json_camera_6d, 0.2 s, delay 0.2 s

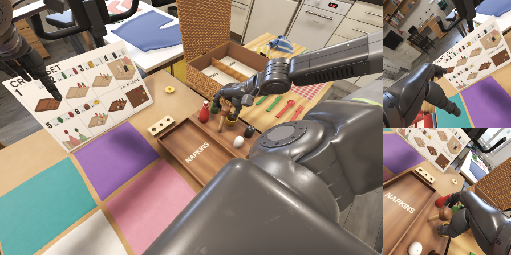R 126 -62 613, -2 60 80, -74 -55 38, 55, tips 15 12 124, 24 81 125, 7 82 125, -10 40 65, -21 39 59. L -347 -105 399, -3 60 80, 72 57 -40, 96, tips 15 12 123, 21 -106 124, 4 -106 125, -13 -107 122, -28 -104 102. Base. Head -46 52. Camera 612, 3 -60 -80
{"right": {"position": [0.126, -0.062, 0.613], "rotation": [-0.667, 0.588, -0.457, -0.745, -0.547, 0.382], "gripper": 0.055, "thumb": [0.015, 0.012, 0.124], "index": [0.024, 0.081, 0.125], "middle": [0.007, 0.082, 0.125], "ring": [-0.010, 0.040, 0.065], "little": [-0.021, 0.039, 0.059]}, "left": {"position": [-0.347, -0.105, 0.399], "rotation": [0.696, -0.562, 0.448, 0.718, 0.568, -0.403], "gripper": 0.096, "thumb": [0.015, 0.012, 0.123], "index": [0.021, -0.106, 0.124], "middle": [0.004, -0.106, 0.125], "ring": [-0.013, -0.107, 0.122], "little": [-0.028, -0.104, 0.102]}, "base": [0.000, 0.000, 0.000], "head": [-0.801, 0.899]}

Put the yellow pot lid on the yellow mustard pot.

{"right": {"position": [0.124, -0.089, 0.580], "rotation": [-0.667, 0.588, -0.457, -0.744, -0.547, 0.382], "gripper": 0.055, "thumb": [0.015, 0.012, 0.124], "index": [0.024, 0.081, 0.125], "middle": [0.006, 0.081, 0.125], "ring": [-0.010, 0.040, 0.066], "little": [-0.021, 0.039, 0.059]}, "left": {"position": [-0.347, -0.105, 0.399], "rotation": [0.696, -0.562, 0.447, 0.718, 0.568, -0.403], "gripper": 0.096, "thumb": [0.015, 0.012, 0.123], "index": [0.021, -0.106, 0.124], "middle": [0.004, -0.106, 0.125], "ring": [-0.013, -0.107, 0.122], "little": [-0.028, -0.104, 0.102]}, "base": [0.000, 0.000, 0.000], "head": [-0.801, 0.899]}
